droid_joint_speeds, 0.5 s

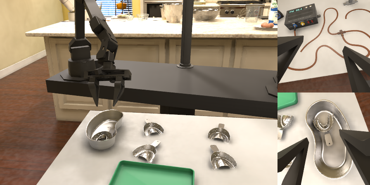R joints 45 19 104 139 -29 70, 470 -153 98, 60 14 -79, 14 -99 -7, 52. L joints -90 -27 140 59 70 47, 222 687 216, 80 12 -58, -13 -92 -37, 66. Camera 1134 173 430, -88 -29 -38, -30 95 -2

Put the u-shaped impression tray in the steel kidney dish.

[0.05, -0.21, 0.07, 0.17, -0.17, -0.14, 0.01, 0.00, 0.00, 0.00, 0.00, 0.00, 0.00, 0.00]
